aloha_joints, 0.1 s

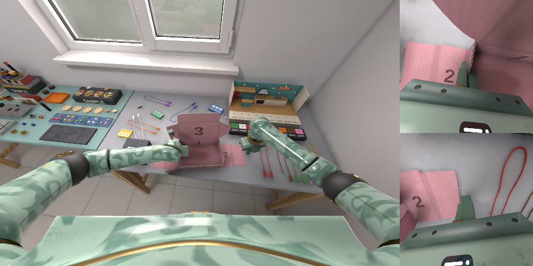R joints 33 32 -47 85 74 -107 58, 436 -253 24, -1 -5 -100, 18 -98 5, 0. L joints 47 28 -88 94 41 -81 105, 445 109 18, 47 0 -88, 1 -100 0, 2. Torso joints 425. Base. Head 0 54. Camera 109 0 653, 58 0 -81, 0 -100 0
[0.824, 0.481, -1.535, 1.639, 0.716, -1.406, 1.826, 0.02, 0.568, 0.557, -0.816, 1.479, 1.292, -1.861, 1.016, 0.00, 0.425, 0.000, 0.000, 0.000, 0.001, 0.950]

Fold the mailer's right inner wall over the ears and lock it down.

[0.817, 0.471, -1.546, 1.600, 0.692, -1.364, 1.811, 0.00, 0.572, 0.541, -0.821, 1.443, 1.272, -1.835, 0.983, 0.00, 0.425, 0.000, 0.000, 0.000, 0.003, 0.949]
